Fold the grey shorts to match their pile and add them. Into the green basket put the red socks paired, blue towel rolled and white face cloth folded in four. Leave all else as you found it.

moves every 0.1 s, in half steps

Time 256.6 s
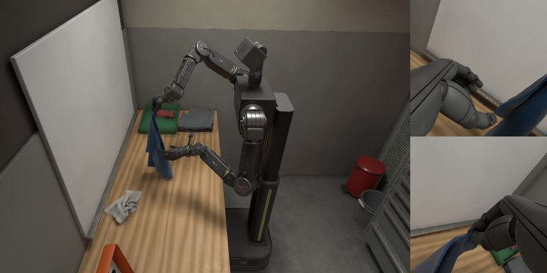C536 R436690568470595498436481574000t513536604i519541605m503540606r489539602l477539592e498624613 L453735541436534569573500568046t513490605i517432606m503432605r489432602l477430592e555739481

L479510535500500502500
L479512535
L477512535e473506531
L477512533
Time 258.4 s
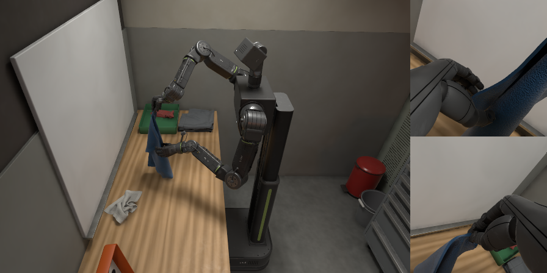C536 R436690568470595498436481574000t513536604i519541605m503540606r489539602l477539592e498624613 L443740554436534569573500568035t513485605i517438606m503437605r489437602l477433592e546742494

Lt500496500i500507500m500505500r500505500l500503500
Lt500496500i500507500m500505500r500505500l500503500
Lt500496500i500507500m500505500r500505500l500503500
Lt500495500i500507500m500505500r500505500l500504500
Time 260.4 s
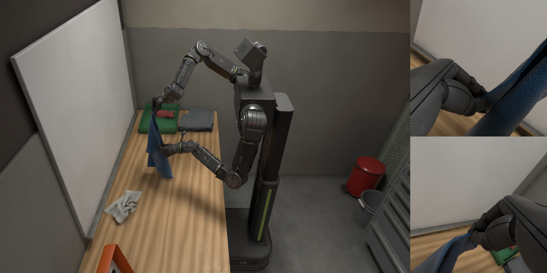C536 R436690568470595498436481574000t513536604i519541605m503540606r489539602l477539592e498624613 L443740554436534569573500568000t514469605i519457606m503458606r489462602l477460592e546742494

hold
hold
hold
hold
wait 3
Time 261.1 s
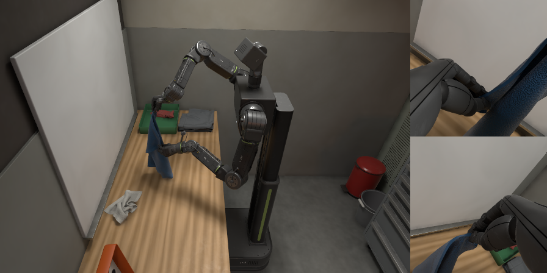C536 R436690568470595498436481574000t513536604i519541605m503540606r489539602l477539592e498624613 L443740554436534569573500568000t514469605i519457606m503458606r489462602l477460592e546742494

hold
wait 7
R502500508498496500500e504496506 L500490496494504498500
R499500518498490500500e507490516 L498482490490508498500
R497502530498482502500e511486534 L493470482484512495500
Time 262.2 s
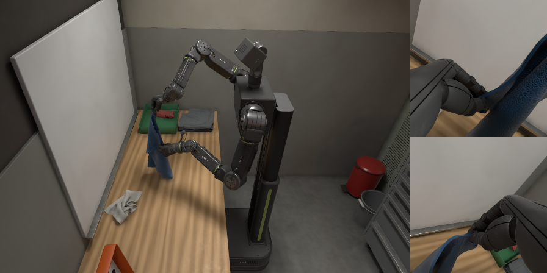C536 R436691569470595496433481572000t513536604i519541605m503540606r489539602l477539592e499623614 L442739552438537569575502566000t514469605i519457606m503458606r489462602l477460592e545741492

R497502536498478504500 L491466478478516493500
R496504540498474504500 L489460476476518493500
R494502542498474504500 L489458476474518493500
R494502542498472504500 L489458478474518493500
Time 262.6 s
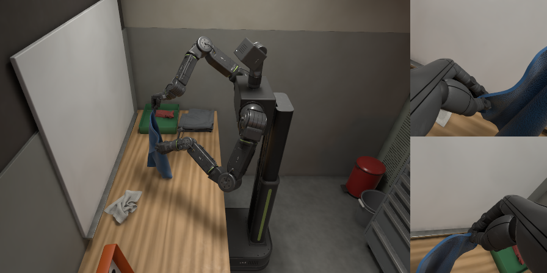C536 R435691576469594491424481562000t513536604i519541605m503540606r489539602l477539592e500621623 L440733548447549569581507558000t514469605i519457606m503458606r489462602l477460592e537735482

R496504540498472504500 L489458478474518491500
R497504538498472502500e505514570 L489458482474520491500
R497504536498472502500e501528576 L489458484474520491500
R495504534498474504500e501538582 L488458490474520493500
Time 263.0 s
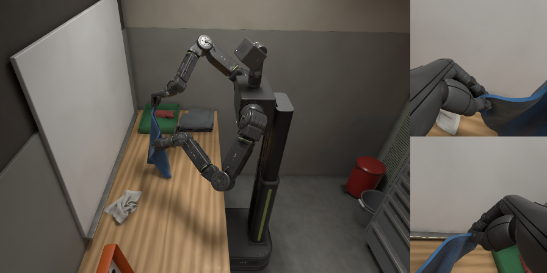C536 R434692581469594485415480549000t513537604i519541605m503540606r489539602l477539592e502623635 L438727545457561566588510547000t514470605i519457606m504458606r489462602l477460592e528727474

R495506534498474504500e501546580 L488458494474518493500
R495506534500476506500e503544570 L488458498474516497500
R495504532502478506500i495476486e506536558 L488458500472514499500
R497504528506480508500e504532546 L490458502472512503500
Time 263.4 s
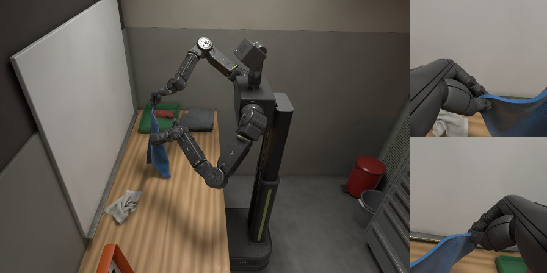C536 R432693587469593481410477537000t513537604i519541605m503540606r489539602l477539592e502630647 L436720544464572559592515537000t514470605i519457606m504458606r489462602l477460592e520719471

R497504526508482508500e504528540 L490460502470510507500
R497506526510484508500e505530536 L490460504470510509500
R495506526510484508500e505528532 L490462504470510509500
R495506524510484508500e505530532 L490462506472510507500
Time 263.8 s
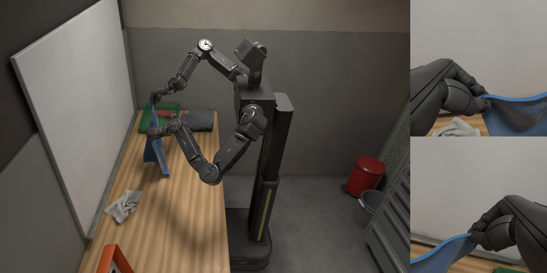C536 R431694591466593483408471526000t513537604i519541605m503539606r489539602l477539592e503634654 L434714544464580548593525528000t515469605i519457606m504459606r489462602l477460592e513714471

R495506524510484508500e507528532 L490462506472508507500
R497506524510484508500e507530532 L490462506470508509500
R497506522510482508500e509528530 L490462506470508509500
R497506522510482508500 L492462508470510509500
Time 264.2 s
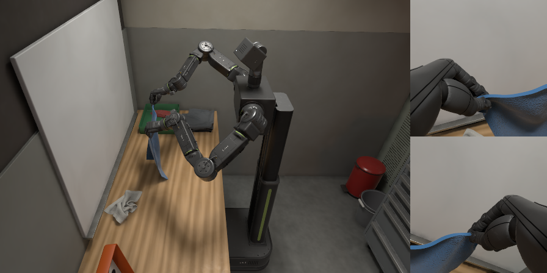C536 R430696595463592485407466515000t513537604i519541605m503539606r489539602l477539592e505639659 L432708545462586535593533518000t515469605i519457606m504459606r489462602l477460592e507708473

R497506520510484508500 L492462508470510507500
R497508518510484508500 L490462510470510507500
R497508516510484508500e507524522 L490462510472508509500
R495508516508484508500e507528522 L490466512474508509500
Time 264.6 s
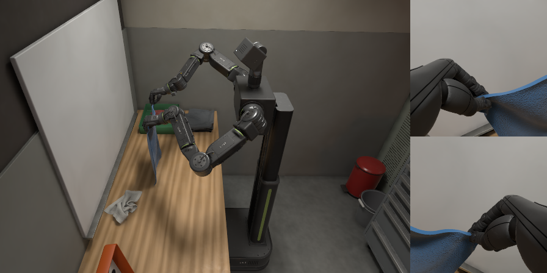C536 R429697598461591486408461505000t513537604i519541605m503539606r489539602l477539592e507642663 L430702546460589522592539507000t515469605i519457606m504459606r489462602l477460592e502703475

R495506514508486508500e507530522 L492468512476508507500e473464513
R498504512506488506500 L494474510480506505500e478466509
R500502508506492504500 L498480508484504503500e482466505
L500488504
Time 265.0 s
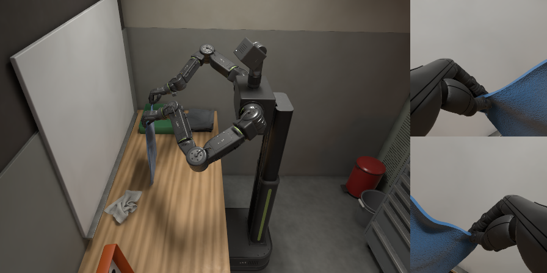C536 R428698600459590487409458497000t513537604i519541605m503539606r489539602l477539592e508645667 L428698548458590513591542499000t515469605i519457606m504459606r489462602l477460592e498697477

R502500500502498502500 L502492500496502502500
Li495526485
hold
hold
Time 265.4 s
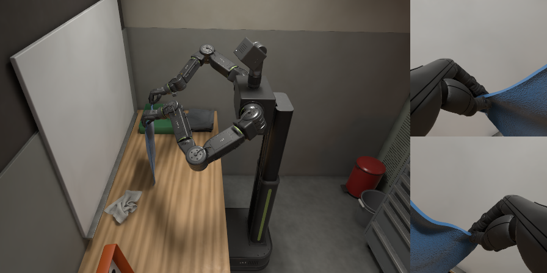C536 R427698600458590487410457497000t513537604i519541605m503539606r489539602l477539592e508646667 L428698547458590512590543498000t515469605i519456606m504459605r489462602l477460592e498696477

hold
hold
hold
L504500496
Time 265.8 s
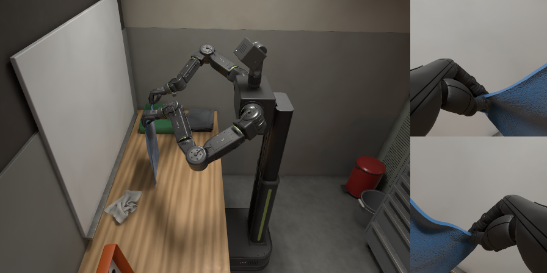C536 R427698600458590487410457497000t513537604i519541605m503539606r489539602l477539592e508646667 L428698547458590512590543498000t515469605i519456606m504460605r489462602l477460592e498696477

hold
R502498498
hold
L502498500
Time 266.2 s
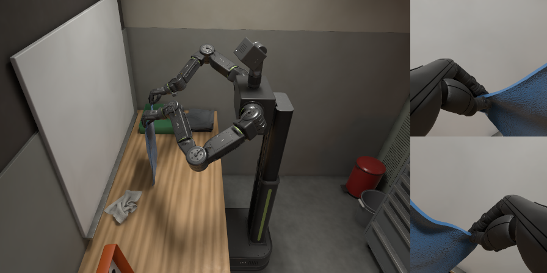C536 R427698600458590487410457497000t513537604i519541605m503539606r489539602l477539592e508645667 L428698547458590512590543498000t515469605i519456606m504460605r489462602l477460592e498696476

R504498498
hold
hold
hold
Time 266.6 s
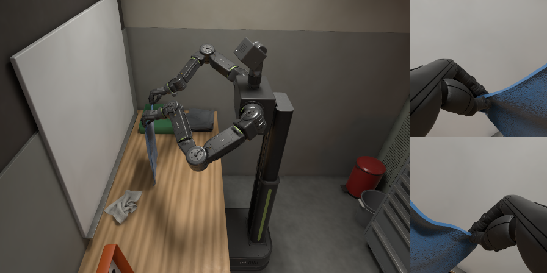C536 R427698600458590487410457497000t513537604i519541605m503539606r489539602l477539592e508645667 L428698547458590512590543498000t515469605i519456606m504460605r489462602l477460592e498696476

hold
hold
hold
hold
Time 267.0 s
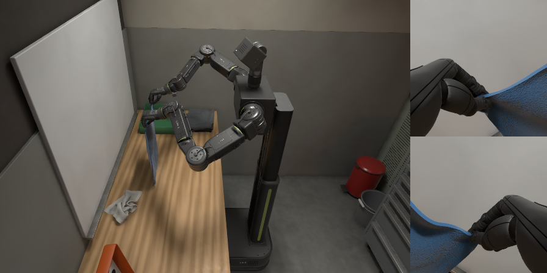C536 R427698600458590487410457497000t513537604i519541605m503539606r489539602l477539592e508645667 L428698547458590512590543498000t515469605i519456606m504460605r489462602l477460592e498696476

hold
hold
hold
hold
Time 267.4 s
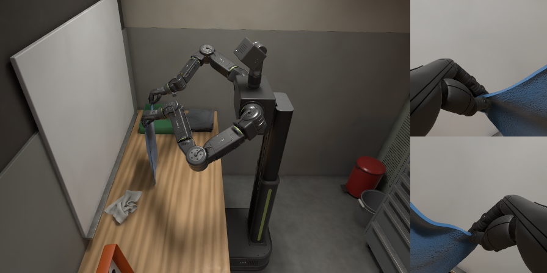C536 R427698600458590487410457497000t513537604i519541605m503539606r489539602l477539592e508645667 L428698547458590512590543498000t515469605i519456606m504460605r489462602l477460592e498696476

hold
hold
R492494504 L492494502498500502500
R480488507502498502500 L482488503
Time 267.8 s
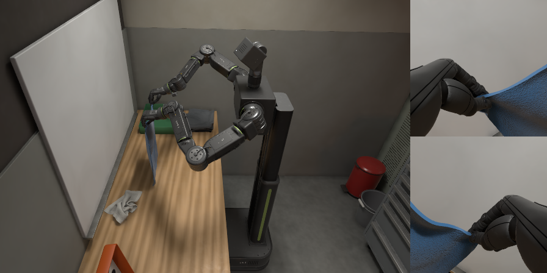C536 R427698600458590487410457497000t513537604i519541605m503539606r489539602l477539592e508645667 L427698547457590512590543498000t515469605i519456606m504460605r489462602l477460592e498696477

R465482513504498504500 L466482509496500504500
R455480516506498506500 L456480510496500504500
R449478516506500506500 L447480512494500506500
R445480516506500508500 L446480510494500508500
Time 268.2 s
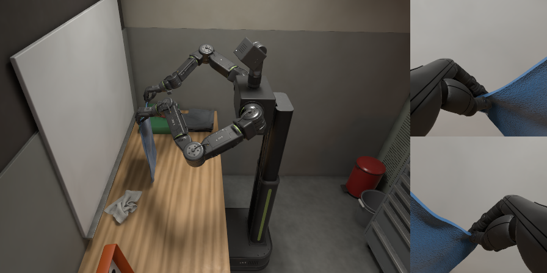C536 R419695603456589489411455495000t513537604i519541605m503539606r489539602l477539592e507645665 L419695549456589509589545496000t515469605i519456606m504460605r489462602l477460592e495693481

R445480512506500508500e481492473 L446482510494500508500
R445482512506500508500e479494471 L446482508496500508500
R446484508508500506500 L446486506496500506500
R446488506508500506500 L446488504496500508500
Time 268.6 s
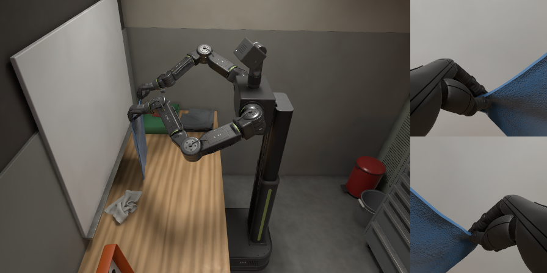C536 R409692605453588492413452493000t513537604i519541605m503539606r489539602l477539592e504644661 L409692551452588506588548495000t515469605i519456606m504460605r489462602l477460592e492691486

R446492502506500506500 L444494502496500506500e485480529
R444496500504500508500 L444496500496500508500e485480529
R444498500 L444498498
R444500498502500506500 L444498498500500506500
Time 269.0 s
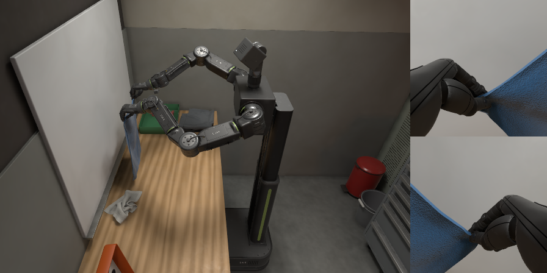C536 R398692606450586494414449492000t513537604i519541605m503539606r489539602l477539592e499645656 L399692551450586505586551494000t515469605i519456606m504460605r489462602l477460592e489688491

R444500498500500506500 L444500498500500506500
R444500500500500506500 L444502498500500506500
R446502500500500506500 L446502498500500506500
R450502498500500506500 L452502498500500506500
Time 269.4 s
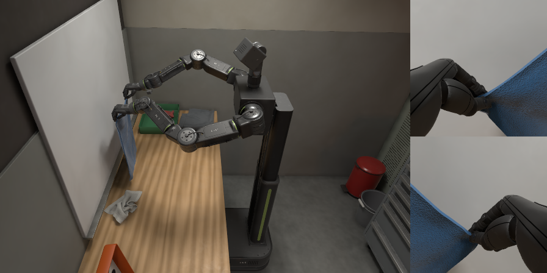C536 R388692606448585494415447492000t513537604i519541605m503539606r489539602l477539592e495648649 L389692551447585504585553494000t515469605i519456606m504460605r489462602l477460592e487686497

R460504498 L462504498
R472500499500500504500e481512465 L472504499
R486500497
L496498498
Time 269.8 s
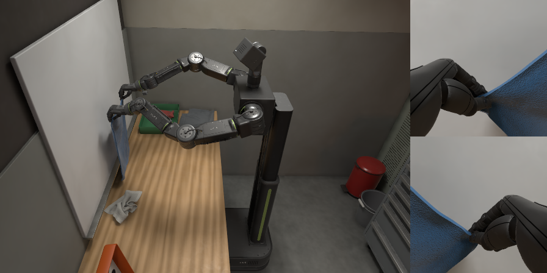C536 R383693605446584494416446492000t513537604i519541605m503539606r489539602l477539592e492650644 L384693551446584504584554493000t515469605i519456606m504460605r489462602l477460592e486684501

hold
hold
R504498500
hold
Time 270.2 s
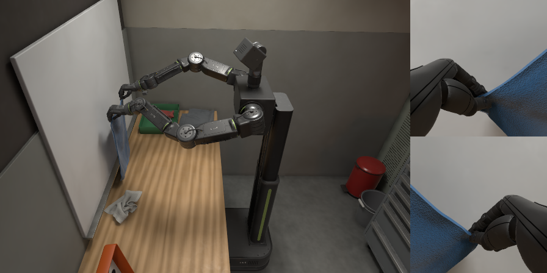C536 R383693605446584494416446492000t513537604i519541605m503539606r489539602l477539592e492650644 L384693551446584504584554494000t515469605i519456606m504460605r489462602l477460592e486684501

hold
R506514500502500502500 L506512498
R508530500 L508528498500500502500
R514550501 L514550499
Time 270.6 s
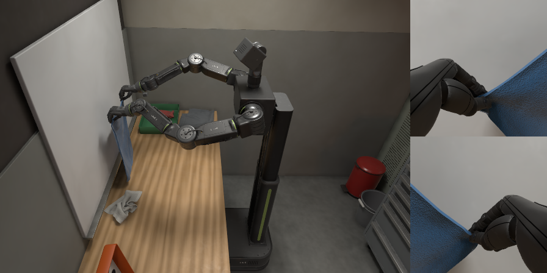C536 R383696606446584494417445492000t513537604i519541605m503539606r489539602l477539592e492652645 L384696551446584504584555494000t515469605i519456606m504460605r489462602l477460592e486685501

R518564501 L518564499502498502500
R526568501 L526570499e512540488
R532568501 L532570499
R540564500 L542564500
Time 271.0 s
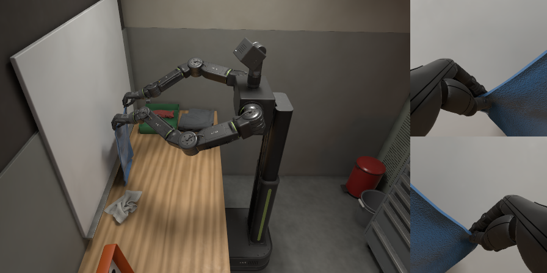C536 R387707606446584494417445492000t513537604i519541605m503539606r489539602l477539592e492660648 L388707551445583505583555495000t515469605i519456606m504460605r489462602l477460592e489692498

R548562500e509536524 L548562500
R556558498 L556558500
R560556498 L558558500
R562556500 L562558500
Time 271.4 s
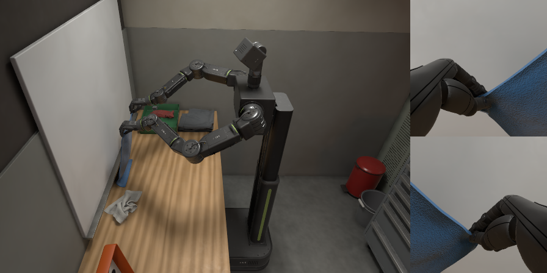C536 R396718606445584494417445492000t513537604i519541605m503539606r489539602l477539592e494666654 L396718551445583505583555495000t515469605i519456606m504460605r489462602l477460592e493700494

R560556500 L560558500
R560558500 L560556500
R558558500 L558556498
R558556498e515534517 L558556498e529534479
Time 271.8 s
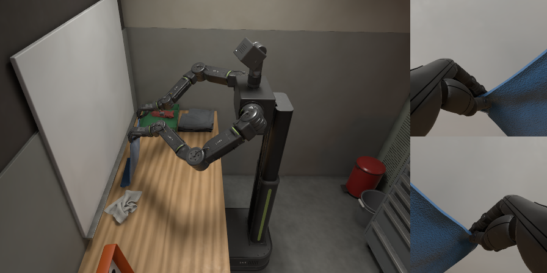C536 R405728606445584494417445492000t513537604i519541605m503539606r489539602l477539592e498672659 L406727551445583505583555495000t515469605i519456606m504460605r489462602l477460592e499708490

R558556498e513532515 L556556498
R558556498500500502500e514534513 L556556500
R558556500e515532515 L558556500500502502500
R558554500 L558556500
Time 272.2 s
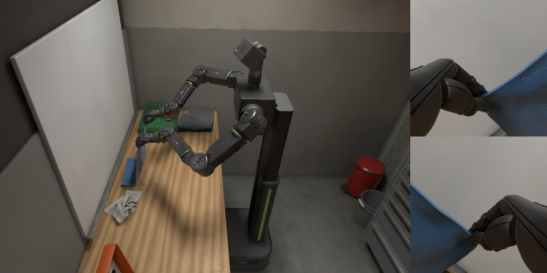C536 R415737606445583494417444492000t513537604i519541605m503539606r489539602l477539592e501678662 L415737551444583505583556495000t515469605i519456606m504460605r489462602l477460592e504714487

R558554500 L558556498
R558556498 L558554500
R558556498 L560554500
R558554500 L560554500e534526491
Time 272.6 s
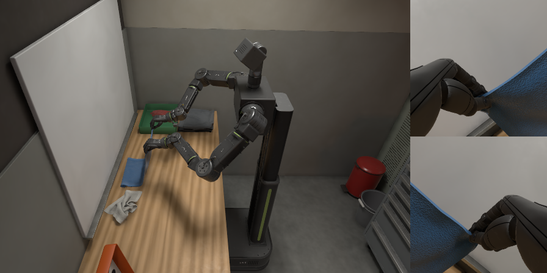C536 R424747606445583494417444492000t513537604i519541605m503539606r489539602l477539592e504684665 L425747551444583505583556494000t515469605i519456606m504460605r489462602l477460592e510720484

R560554500500498502500 L560554500e534524493
R560554500 L558554500e534524493
R558552500 L556552498e534526495
R540536500 L540538498e524518497
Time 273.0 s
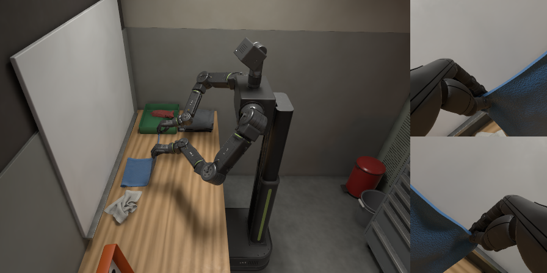C536 R434756607444583494418444492000t513537604i519541605m503539606r489539602l477539592e507689666 L434756551444583505583556494000t515469605i519456606m504460605r489462602l477460592e517725483

R522518499 L522520499e512508500
Le502502502
hold
hold
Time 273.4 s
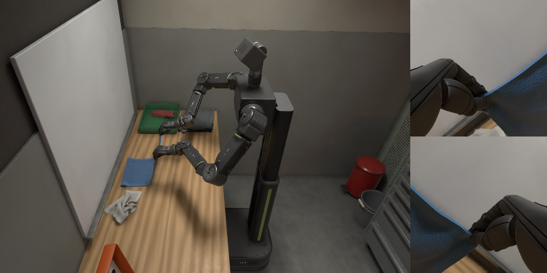C536 R435758607444583494418444492000t513537604i519541605m503539606r489539602l477539592e508691666 L436758552444583505583556494000t515469605i519456606m504460605r489462602l477460592e518726482

hold
hold
hold
R520516499 L522516499500500502500
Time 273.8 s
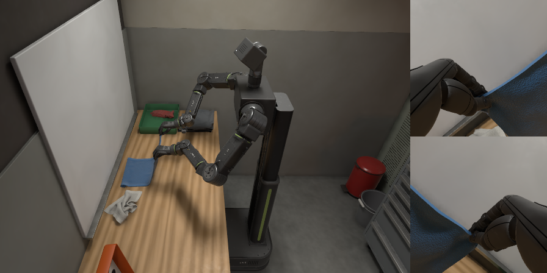C536 R435757607444583494418444492000t513537604i519541605m503539606r489539602l477539592e508691666 L436758552444583505583556494000t515469605i519456606m504460605r489462602l477460592e518726482

R540536500 L540536500
R556550500e510530496 L556550500
R560554500500500502500 L558554500
R560554500 L560556500e534520499
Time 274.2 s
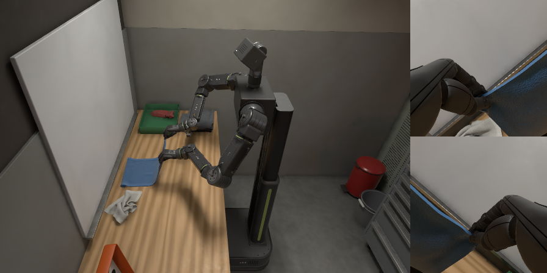C536 R444766607444582494418443492000t513537604i519541605m503539606r489539602l477539592e509695666 L444766552443582505582557494000t515469605i519456606m504460605r489462602l477460592e524729482

R558556500 L558556498e532518501
R558556500 L558556500e532518501
R558556498 L558556500500500502500e534518503
R560556498e526546493 L560556500
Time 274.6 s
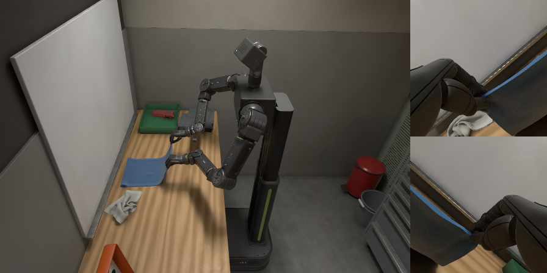C536 R453775607444582494418443492000t513537604i519541605m503539606r489539602l477539592e512701665 L454775552443582505582557494000t515469605i519456606m504460605r489462602l477460592e529732482

R560554498502500502500e532548495 L560554498
R560554500e538550496 L562554500
R562552500e540550496 L560552500
R562550500e544548496 L560552500
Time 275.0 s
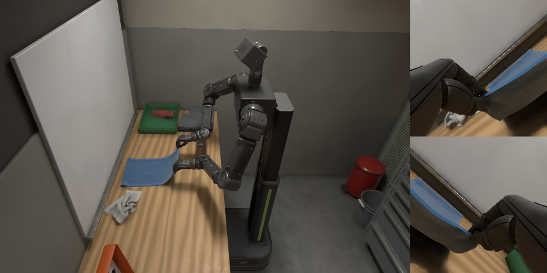C536 R463785607443582494419443492000t513537604i519541605m503539606r489539602l477539592e518709665 L464785552443582505582558494000t515469605i519456606m504460605r489462602l477460592e535735483

R562550500e548548498 L562550498
R564548501e548544496 L564550499
R564546501e554544496 L564548501
R566544501500500502500e560542496 L566546501
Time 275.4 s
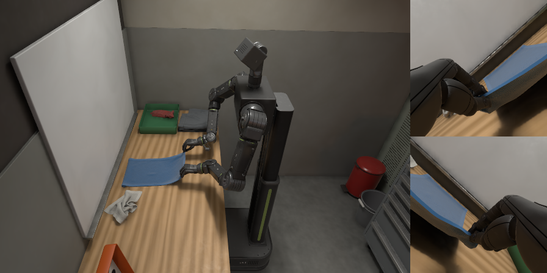C536 R473793607443582494419443491000t513537604i519541605m503539606r489539602l477539592e526717664 L474793552442582505581558494000t515468605i519456606m504460605r489462602l477460592e541738484

R566544501e558540494 L566544501
R570542501e558538494 L568542501
R570540499e560534492 L568540499
R566538501e560530494 L566536501
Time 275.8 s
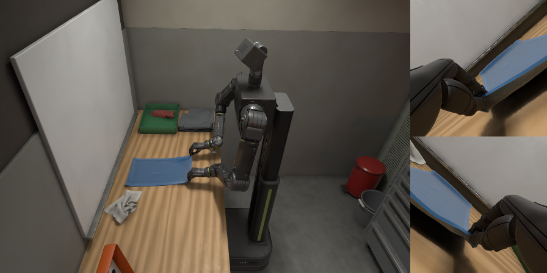C536 R485800607442581494419442492000t513537604i519541605m503539606r489539602l477539592e537723663 L485800552443582505581558494000t515468605i519456606m504460605r489462602l477460592e547740486

R560532500e556526492 L562532498
R550526500e546520494 L550526500
R538520498e534514495 L538520500
R524512499 L522512501
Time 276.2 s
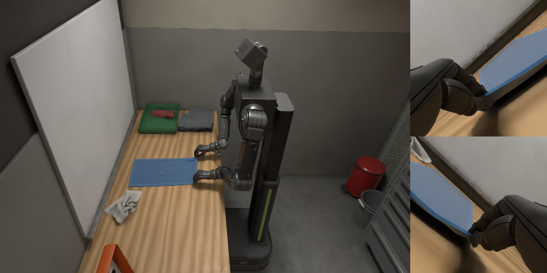C536 R493805608442581494419442492000t513537604i519541605m503539606r489539602l477539592e545727662 L493805552442582505581558494000t515468605i519456606m504460605r489462602l477460592e551741487

L512506498
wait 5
L500500498
hold
hold
